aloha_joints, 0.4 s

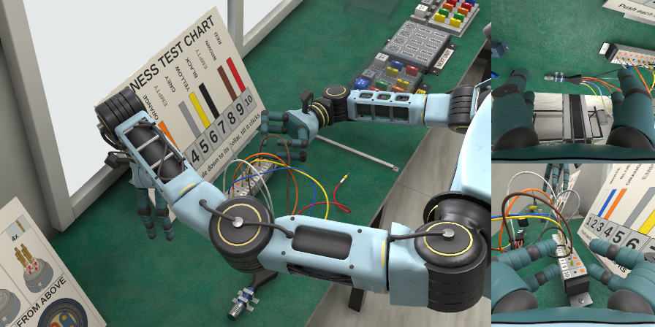R joints 22 31 -27 67 133 -64 -13, 541 -123 87, 29 96 0, 96 -29 0, 34, tips 19 -25 109, 19 26 110, -19 25 110, -19 -25 110. L joints 79 19 -65 45 82 -111 127, 560 182 173, -31 -14 -94, 21 -97 8, 112, tips 19 66 131, 19 -66 131, -19 -66 131, -19 66 131. Torso joints 652. Base. Camera 16 854 1121, 36 -61 -70, -85 -52 1
[1.380, 0.340, -1.126, 0.792, 1.439, -1.929, 2.217, 1.00, 0.019, 0.066, 0.131, 0.019, -0.066, 0.131, -0.019, -0.066, 0.131, -0.019, 0.066, 0.131, 0.376, 0.536, -0.473, 1.170, 2.324, -1.118, -0.235, 0.31, 0.019, -0.025, 0.109, 0.019, 0.026, 0.110, -0.019, 0.025, 0.110, -0.019, -0.025, 0.110, 0.652, 0.000, 0.000, 0.000]

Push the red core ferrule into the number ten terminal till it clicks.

[1.379, 0.341, -1.126, 0.794, 1.439, -1.929, 2.218, 1.00, 0.019, 0.066, 0.131, 0.019, -0.066, 0.131, -0.019, -0.066, 0.131, -0.019, 0.066, 0.131, 0.282, 0.726, -0.442, 1.369, 2.289, -1.095, -0.133, 0.31, 0.019, -0.027, 0.110, 0.019, 0.026, 0.110, -0.019, 0.026, 0.110, -0.019, -0.025, 0.110, 0.652, 0.000, 0.000, 0.000]
